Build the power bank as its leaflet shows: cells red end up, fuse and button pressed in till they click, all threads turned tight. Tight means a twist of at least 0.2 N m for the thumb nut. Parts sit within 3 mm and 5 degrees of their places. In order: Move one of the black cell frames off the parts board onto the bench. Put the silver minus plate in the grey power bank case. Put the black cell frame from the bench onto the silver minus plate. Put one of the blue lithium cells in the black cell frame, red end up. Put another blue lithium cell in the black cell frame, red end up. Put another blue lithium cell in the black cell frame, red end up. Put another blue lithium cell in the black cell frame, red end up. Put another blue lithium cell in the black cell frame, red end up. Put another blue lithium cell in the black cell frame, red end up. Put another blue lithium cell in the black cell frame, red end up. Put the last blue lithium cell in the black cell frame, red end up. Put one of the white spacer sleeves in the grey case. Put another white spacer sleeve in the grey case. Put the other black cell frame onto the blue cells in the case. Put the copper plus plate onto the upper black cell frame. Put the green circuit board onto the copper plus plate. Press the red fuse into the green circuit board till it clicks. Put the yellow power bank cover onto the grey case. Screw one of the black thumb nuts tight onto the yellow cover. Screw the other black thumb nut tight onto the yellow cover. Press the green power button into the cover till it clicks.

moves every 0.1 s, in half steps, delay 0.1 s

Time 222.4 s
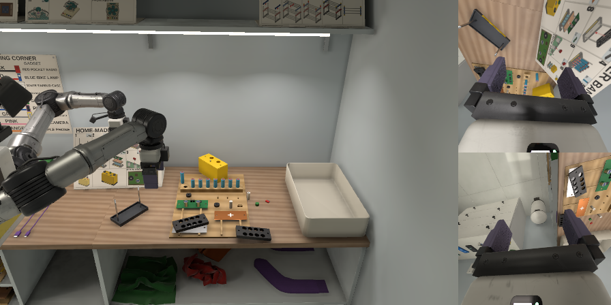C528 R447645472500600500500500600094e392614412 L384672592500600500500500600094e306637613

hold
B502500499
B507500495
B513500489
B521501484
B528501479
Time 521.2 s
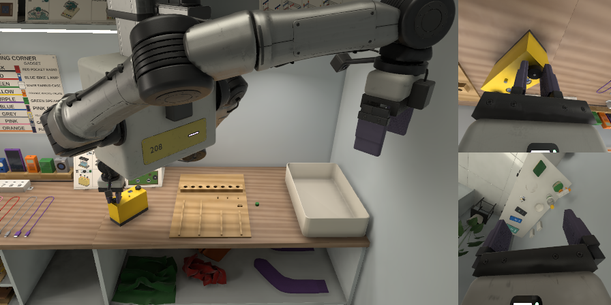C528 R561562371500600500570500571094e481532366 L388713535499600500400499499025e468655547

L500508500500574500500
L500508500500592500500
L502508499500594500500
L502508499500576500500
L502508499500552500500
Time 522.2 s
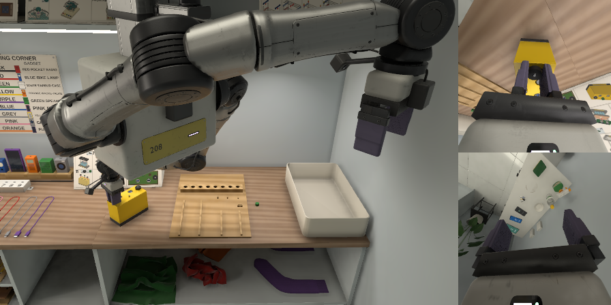C528 R561562371500600500570500571094e481532366 L388714535500600500431500572023e470660538

L502506499500516500500
L502506499500528500500
L502506499500534500500
L502506499500532500500
L502506499500522500500
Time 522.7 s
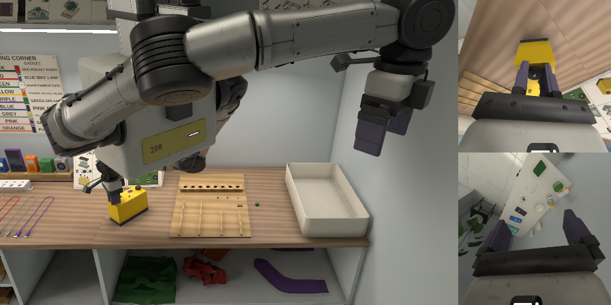C528 R561562371500600500570500571094e481532366 L388714535500600500446500584023e470661536

hold
hold
L502504499
L502502499499504498510
hold
hold
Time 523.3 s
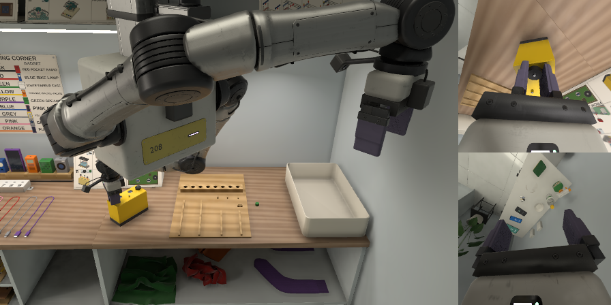C528 R561562371500600500570500571094e481532366 L388714535500600500449500586023e470661535

L502502499500502500500
hold
hold
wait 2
L500482500
L505464502500500500496
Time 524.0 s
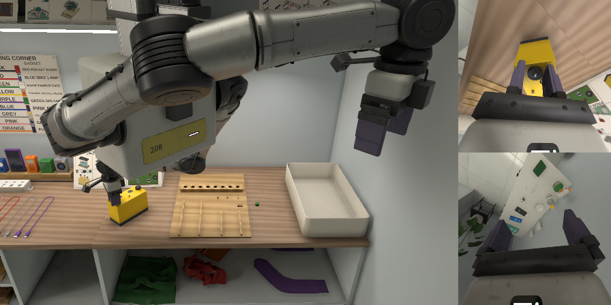C528 R561562371500600500570500571094e481532366 L388714535500600500449500586033e470661535

L529452508500492500500
L558452513500486500500
L589470520500478500500
L606492522500474500500e601494556
L613508523499472498500e607486560
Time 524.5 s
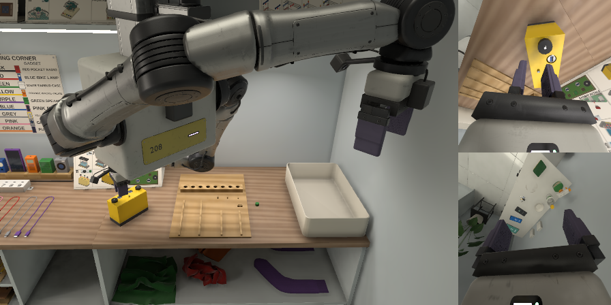C528 R561562371500600500570500571094e481532366 L402703538499600500440499580029e486662544

L614514525499470498500
L613518523499470498500
L612520521499472498500
L611522524500472500500
L611522524500472500500
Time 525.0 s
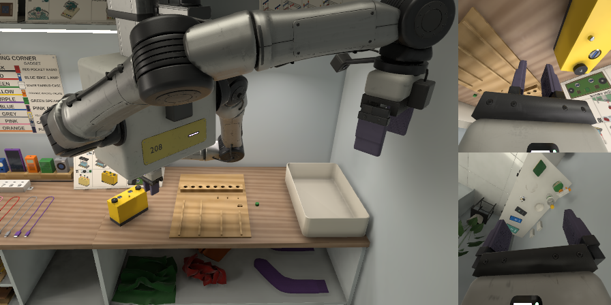C528 R561562371500600500570500571094e481532366 L431707544500600500421500561029e515655554

L611520524499472498500
L610518522499472498500
L611520524500472500500
L611520524500472500500
L611520524500472500500
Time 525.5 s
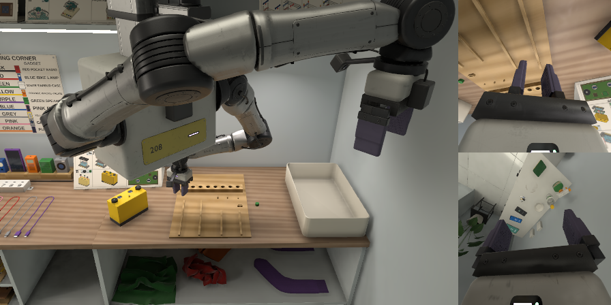C528 R561562371500600500570500571094e481532366 L460713550500600500408500539029e540641561

L610520522500472500500
L612520521500472500500
L610520522500474500500
L609518525500474500500
L611520524499472498500
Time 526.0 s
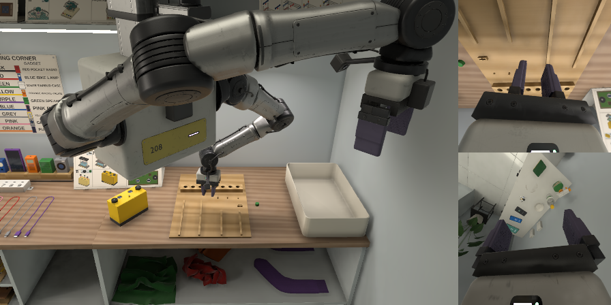C528 R561562371500600500570500571094e481532366 L489718556500600500401500515029e556621564

L611520524499472498500
L610520522500472500500
L610524522500472500500
L608530523500472500500
L603536521500474500500
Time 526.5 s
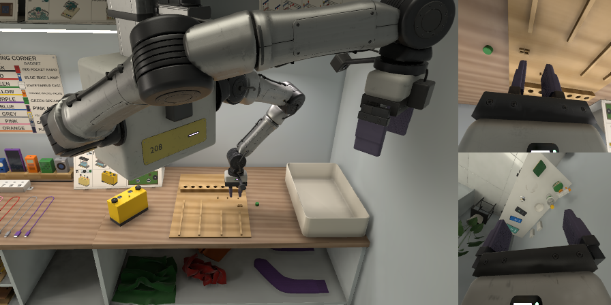C528 R561562371500600500570500571094e481532366 L519724562500600500401500489029e563608566

L596536521500476500500
L575530515500482500500
L550522510500488500500
L523512506
L508504503
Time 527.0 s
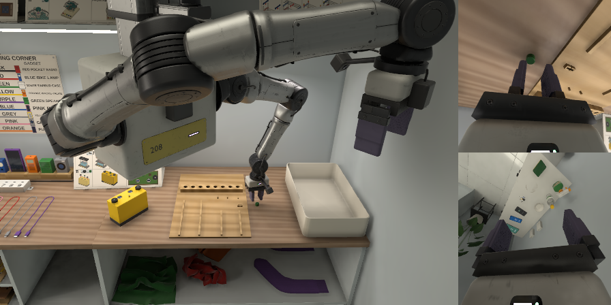C528 R561562371500600500570500571094e481532366 L538732566500600500404500473029e564608565

hold
hold
L500514500
L500530500
L499534498e497534486
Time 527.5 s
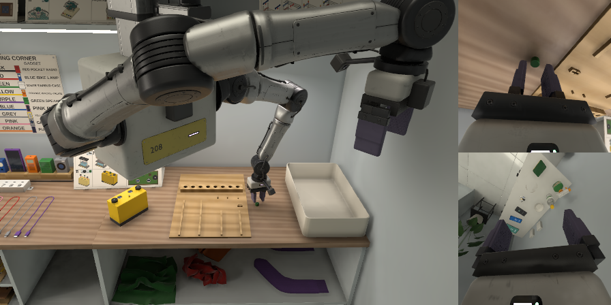C528 R561562371500600500570500571094e481532366 L539735566500600500404500473029e563610564

L499528498
L502518499
L500510500
L501504502
hold
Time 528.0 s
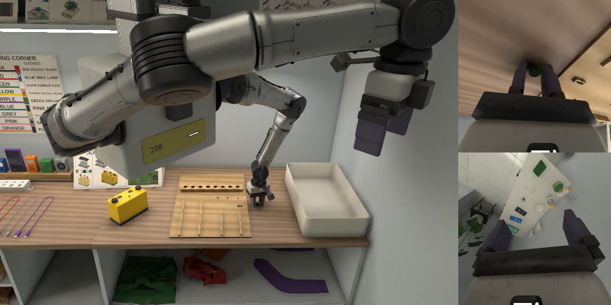C528 R561562371500600500570500571094e481532366 L539739566500600500404500473029e563615562

hold
L499500498500500500471
hold
hold
hold
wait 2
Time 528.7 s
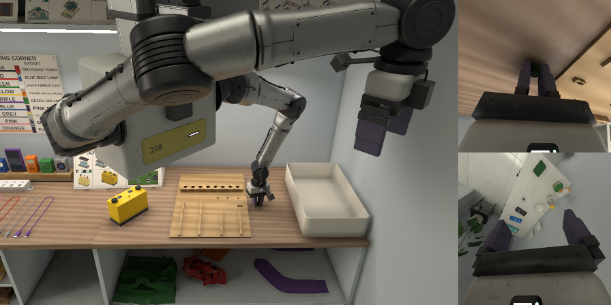C528 R561562371500600500570500571094e481532366 L538739566500600500404500473017e563615562

hold
hold
L497482499
L490460498
L465446498
L433444492
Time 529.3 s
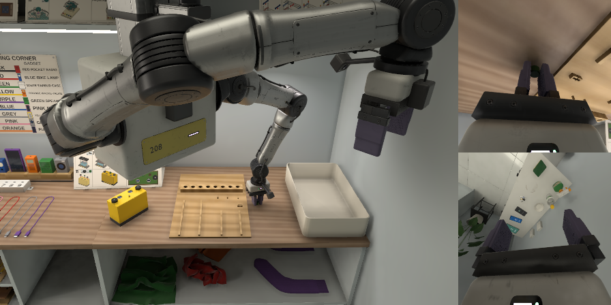C528 R561562371500600500570500571094e481532366 L537734566500600500404500473017e564609564

L408454487
L399464482
L394472482
L393478483
L390482482
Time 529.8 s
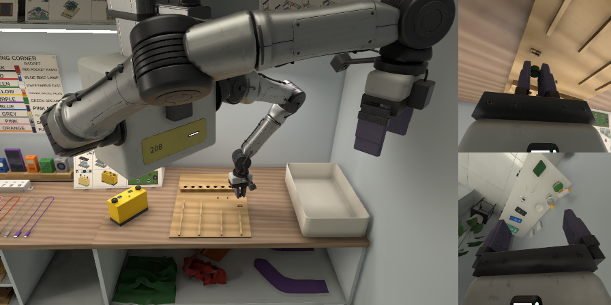C528 R561562371500600500570500571094e481532366 L513723562500600500404500473017e560612566

L390482482
L390482482
L393482483e456564493
L392484481
L393484480
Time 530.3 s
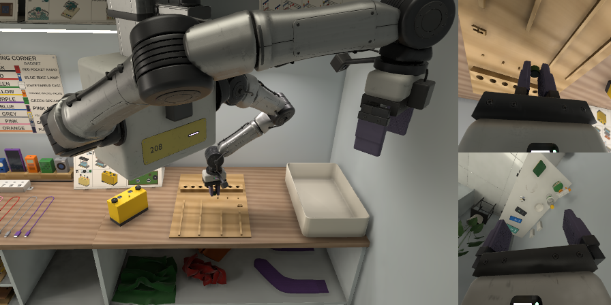C528 R561562371500600500570500571094e481532366 L484718558500600500404500473017e550628565

L391482484
L391482484
L392484481
L392484481
L392482481
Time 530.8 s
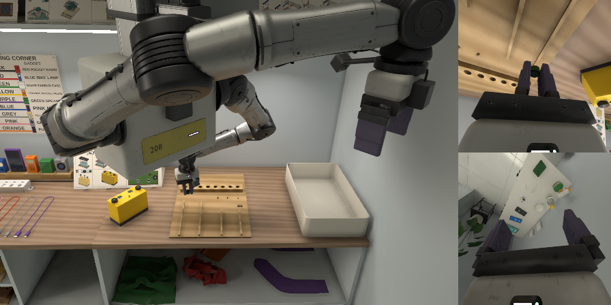C528 R561562371500600500570500571094e481532366 L455714553500600500404500473017e529642565

L393482483
L393482483
L393482483e401532483
L390484482
L390488482
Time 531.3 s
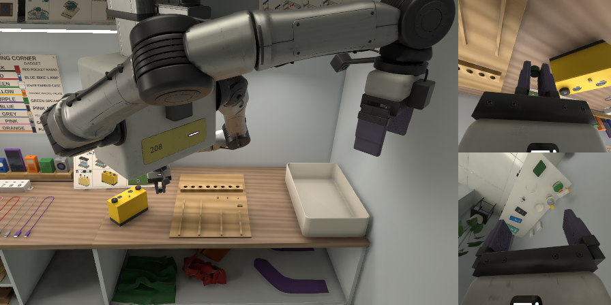C528 R561562371500600500570500571094e481531366 L427709549500600500404500473017e504651562

L393496483
L402500485
L424508487
L451512492
L478508496
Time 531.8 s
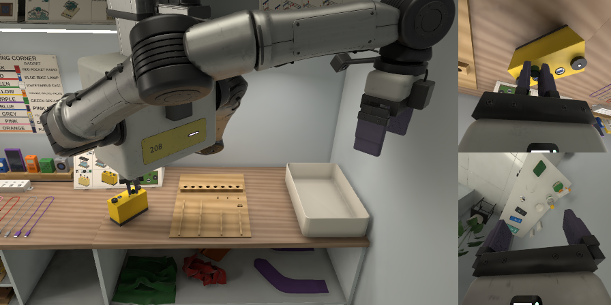C528 R561562371500600500570500571094e481532366 L402709545500600500404500472017e482653557

hold
hold
hold
L500502500
L498504501
L499508503
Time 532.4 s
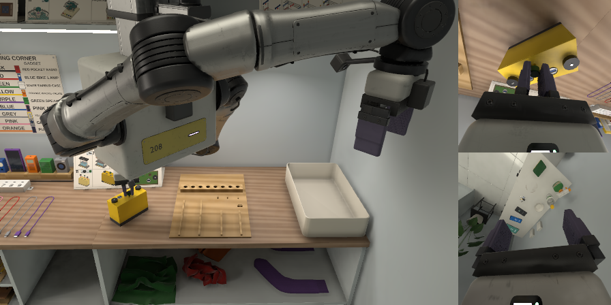C528 R561562371500600500570500571094e481531366 L401710545500600500404500473017e481653556

L498510501
L500510500
L500510500
L500512500
L500512500
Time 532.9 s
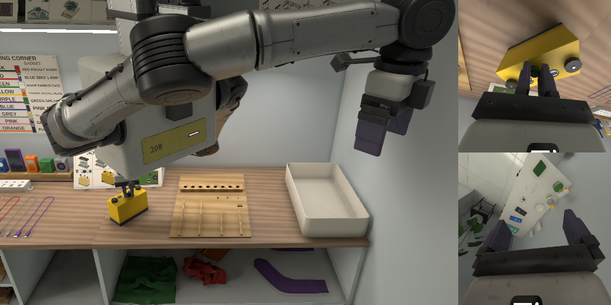C528 R561562371500600500570500571094e481531366 L401713545500600500404500473017e481653555

L500510500
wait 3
L498504501
L498500501500500500510
L498500501500500500509
hold
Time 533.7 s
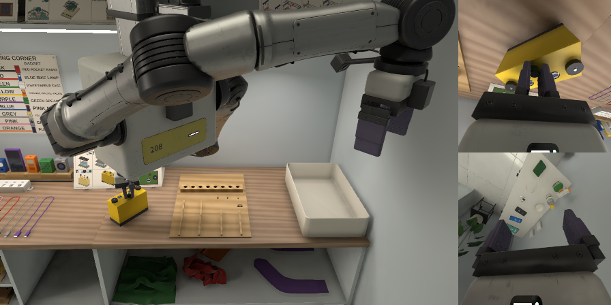C528 R561562371500600500570500571094e481532366 L401713545500600500404500473017e480653555

hold
hold
hold
hold
hold
L500484500
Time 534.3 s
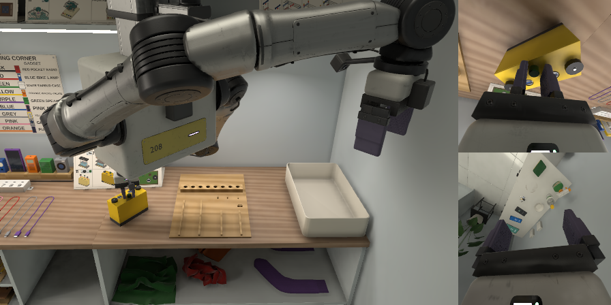C528 R561562371500600500570500571094e481531366 L400713545500600500404500472026e480653555

L502464499
L503440496
L506426490500500500534e507492514
L515418477
L526420462
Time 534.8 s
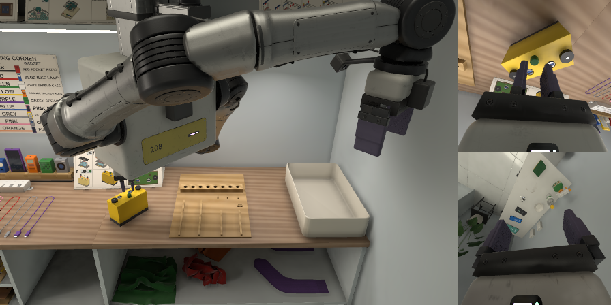C528 R561562371500600500570500571094e481532366 L401700543500600500404500472026e482651559

L529422456e507486519
L529430456e502478526
L523446466e497474529
L517464476e493474526
L509482486e496482518
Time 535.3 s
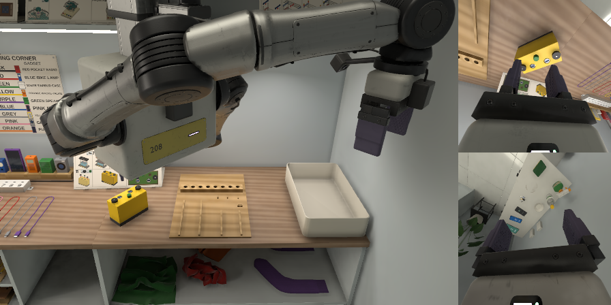C528 R561562371500600500570500571094e481532366 L408682533500600500404500472054e483646565

hold
hold
hold
hold
hold
